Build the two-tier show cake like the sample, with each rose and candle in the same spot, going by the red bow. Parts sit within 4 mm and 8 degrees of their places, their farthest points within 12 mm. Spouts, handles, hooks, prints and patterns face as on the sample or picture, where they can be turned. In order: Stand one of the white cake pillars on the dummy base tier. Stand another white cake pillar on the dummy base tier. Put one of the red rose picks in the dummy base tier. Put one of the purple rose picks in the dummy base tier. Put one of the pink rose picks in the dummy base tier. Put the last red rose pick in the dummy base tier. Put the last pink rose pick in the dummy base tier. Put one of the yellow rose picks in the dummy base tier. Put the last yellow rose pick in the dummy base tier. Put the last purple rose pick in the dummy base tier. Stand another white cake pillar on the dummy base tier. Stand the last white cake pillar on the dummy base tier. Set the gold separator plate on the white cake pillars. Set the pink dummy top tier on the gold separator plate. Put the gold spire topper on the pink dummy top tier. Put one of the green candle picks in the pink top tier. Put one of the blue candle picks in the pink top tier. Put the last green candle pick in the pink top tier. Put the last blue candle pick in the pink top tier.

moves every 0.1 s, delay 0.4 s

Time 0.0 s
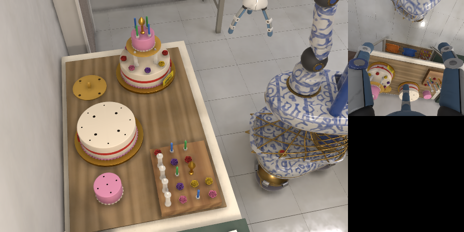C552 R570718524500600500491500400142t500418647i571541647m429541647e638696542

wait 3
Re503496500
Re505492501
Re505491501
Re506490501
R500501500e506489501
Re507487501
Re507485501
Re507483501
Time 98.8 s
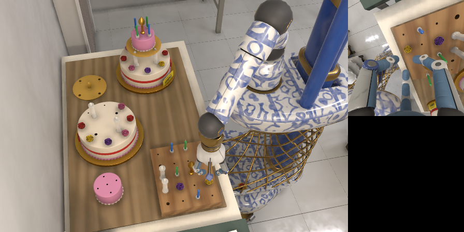C552 R531767401508600504419504559035t500474647i522513647m478512647e564650446

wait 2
R500507500
R500516500
R499526499
R500533500500499500500
R500534500
R500532500
R500523500
R500515501500500500500
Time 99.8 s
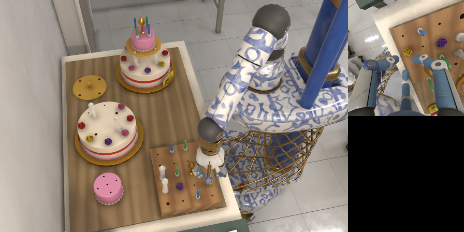C552 R531772401508600504419504559035t500474647i522513647m478512647e562653443

R500507501
hold
hold
hold
hold
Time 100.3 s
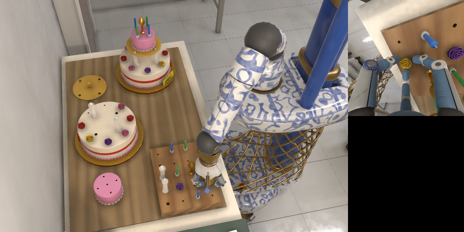C552 R531788400508600504419504558035t500474647i522513647m478512647e558661436

Rt500505500i496498500m505498500
hold
Rt500505500i495497500m505498500
Rt500505500i495497500m505497500
Rt500505500i495497500
Rt500501500i499499500m501499500
Rt500505497i493496496m507495496
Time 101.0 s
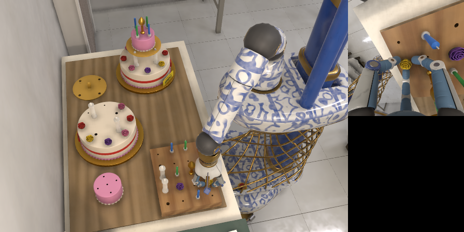C552 R531789401508600504419504558028t500478647i520511647m481511647e558661436

Rt500510495i487493493m514492493
Rt500514493i483490490m517490490
Ri484491491
hold
hold
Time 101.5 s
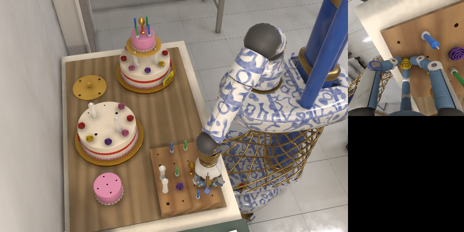C552 R531789401508600504419504558022t500481647i516509647m484509647e558661436

R500490500
R500477500
R500462500
R499450501500499500500
R493444505500493500500
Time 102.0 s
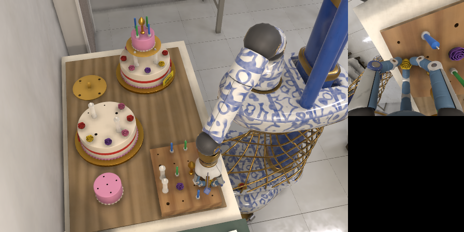C552 R531789401508600504419504558020t500482646i515509646m484509646e558661436

R484447510500485500500
R470462518501477500500
R458478525501471500500
R454489527501469500500
R456493526500469500500
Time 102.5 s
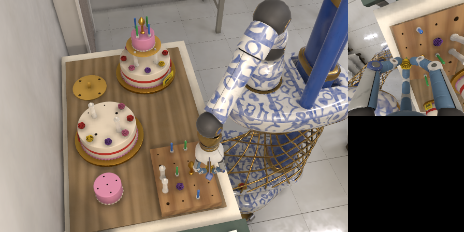C552 R529765402507600504415504552020t500482646i515509646m484509646e563650446

R458494524500468500500
R460494524501468500500
R461494523500468500500
R463494522500468500500
R464495522500469501500
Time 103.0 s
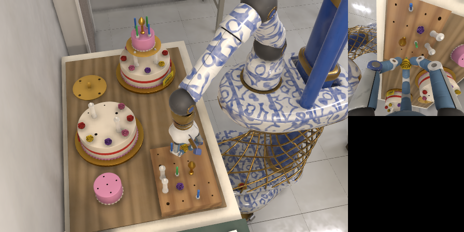C552 R507755414505600507400504501020t500482646i515509646m484509646e555647455

R464495521500469501500
R464494521500468501500
R465494522500468501500
R466495521500469500500
R465495521500469500500
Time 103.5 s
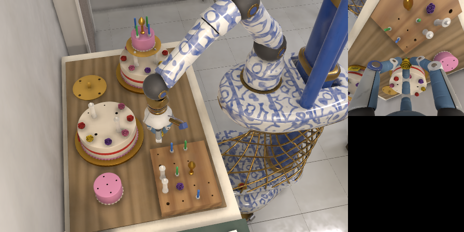C552 R486752426500600509417505444020t500482646i515509646m484509646e545648461

R464495522500468500500
R464494522500468501500
R464494522500468501500
R463494522500468501500
R462494523500469501500
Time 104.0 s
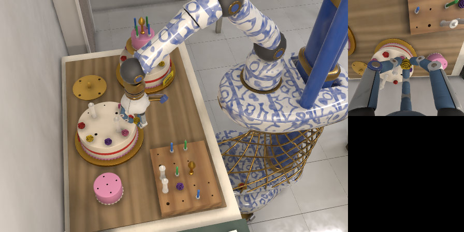C552 R467749437496600507462505408020t500482646i515509646m484509646e535651469

R461494524500469501500
R459494524500468500500
R457494526500468501500
R455495527500469502500
R454499527500469502500
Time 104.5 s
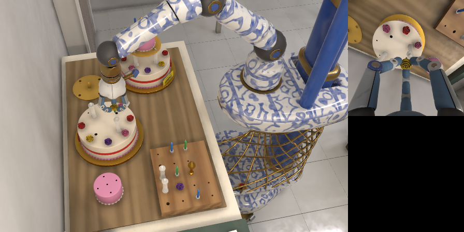C552 R446746449492600503520505402020t500482646i515509646m484509646e524658477

R461519523500473502500
R473539517500480502500
R486545509501489501500
R495541502t500512495i485490491
R499530498500499500500
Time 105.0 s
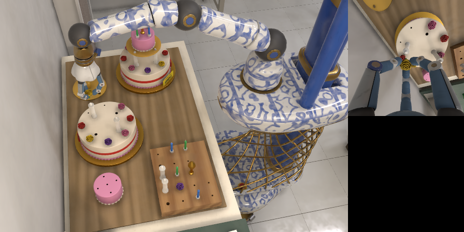C552 R423745462491600498571505429020t500482646i515509646m485509646e509677485

R500520499
R500512500500500500500t500510495i487492493m513493493
R500507499t500509497i489494495m511494495
R500503499
Rt500509496
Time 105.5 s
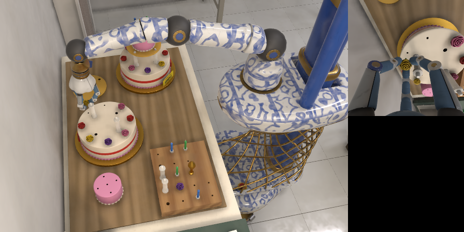C552 R418765466492600497580505441020t500481646i516508646m485509646e502694486

hold
hold
hold
R501503501
R502506502
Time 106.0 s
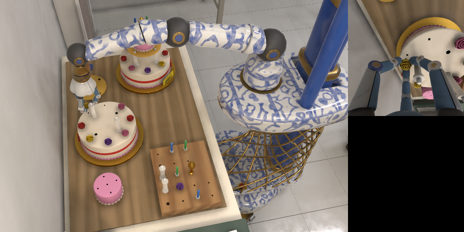C552 R417768465492600497580505441020t500481647i516508646m485509646e501695486

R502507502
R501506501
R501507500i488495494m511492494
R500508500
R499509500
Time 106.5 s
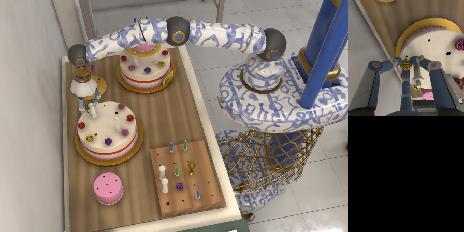C552 R418769466492600497580505441020t500481646i516508646m485510646e502695487

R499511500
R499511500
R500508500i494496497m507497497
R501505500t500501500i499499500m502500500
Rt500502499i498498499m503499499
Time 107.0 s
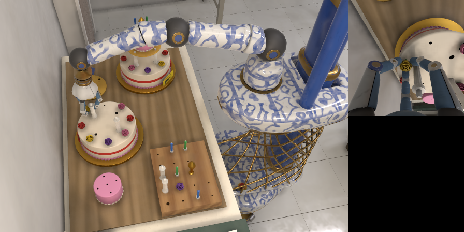C552 R418774466492600497580505441016t500483645i513508645m486507646e501696487

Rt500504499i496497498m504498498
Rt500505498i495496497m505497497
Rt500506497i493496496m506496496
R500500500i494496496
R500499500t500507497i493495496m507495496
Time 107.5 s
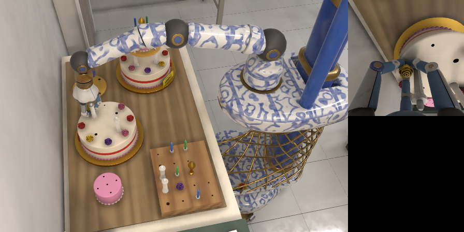C552 R418777466492600497580505441002t500488643i506504642m494503642e501698487

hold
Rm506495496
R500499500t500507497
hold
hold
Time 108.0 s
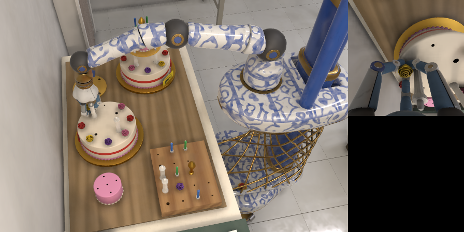C552 R418777466492600497580505441000t500489643i505504642m494503642e501698487

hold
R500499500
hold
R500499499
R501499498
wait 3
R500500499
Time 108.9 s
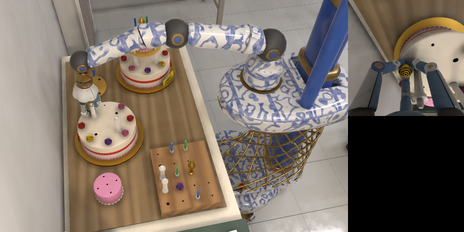C552 R418776466492600497580505441000t500489644i505504642m494503642e501697487

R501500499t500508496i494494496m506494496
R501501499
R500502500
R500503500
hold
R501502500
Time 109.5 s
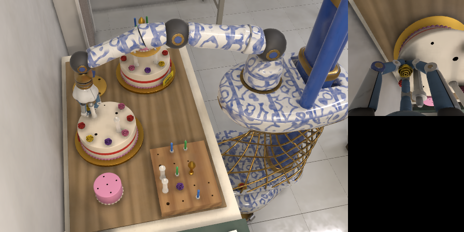C552 R418776465492600497580505441000t500489644i505504642m494503642e501697487

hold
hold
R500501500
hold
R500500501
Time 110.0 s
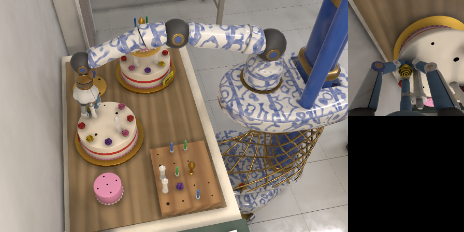C552 R418777465492600497580505441000t500490644i506504643m494503643e501697487

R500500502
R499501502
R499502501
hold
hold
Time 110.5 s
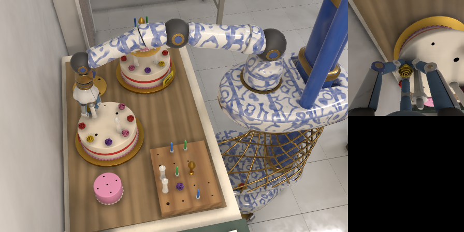C552 R418777465492600497580505441000t500490644i506504643m494503643e501697487

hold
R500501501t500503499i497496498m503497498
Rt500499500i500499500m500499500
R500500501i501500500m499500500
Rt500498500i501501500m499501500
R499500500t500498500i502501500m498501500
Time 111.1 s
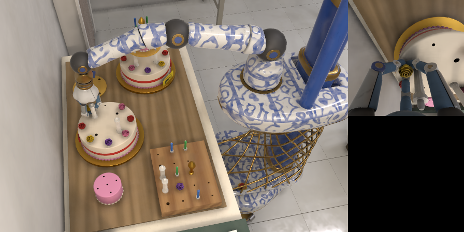C552 R418777465492600497580505441000t500490643i506504643m494503643e501697487

Rt500497500i503501500m498501500
R499499500t500489501i512506501m489506501
Rt500485502i516508502m488507502
R499498500t500490502i512506503m489506503
Ri510505503m494504502
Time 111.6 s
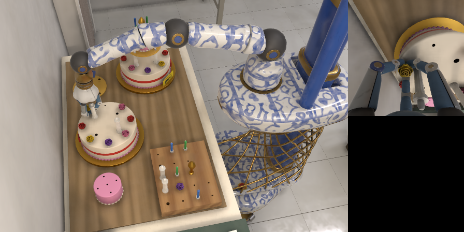C552 R418777466492600497580505441004t500488644i507506643m492504643e501697487

Rt500500501i507503503m497502501
R500500500i507503503
Ri507503503
hold
Ri506503503m499501500
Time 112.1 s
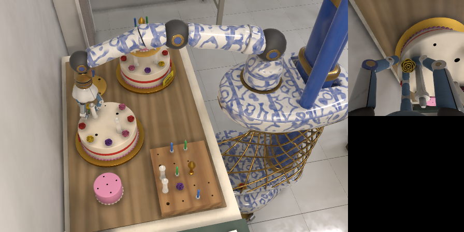C552 R418776466492600497580505441033t500474646i520512645m479511646e501698487

hold
hold
hold
hold
Ri506501502
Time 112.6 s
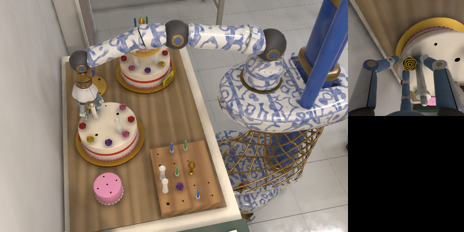C552 R418776465492600497580505441036t500474646i522513646m478513646e501698487

Rt500505500
Rt500504501
Rt500504501
Rt500505501
Rt500505500
Rt500507499
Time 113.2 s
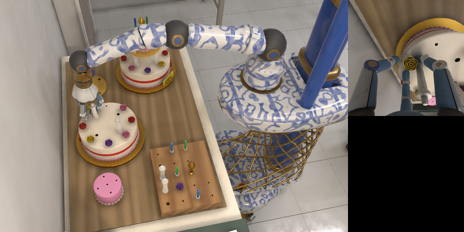C552 R418776465492600497580505441035t500477647i523514647m477513646e501698486

Rt500507499
hold
Rt500502500
hold
hold
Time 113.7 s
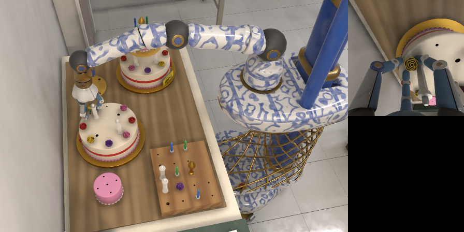C552 R418776465492600497580505441030t500484647i523515647m477513646e501698486

hold
hold
hold
hold
R499502501
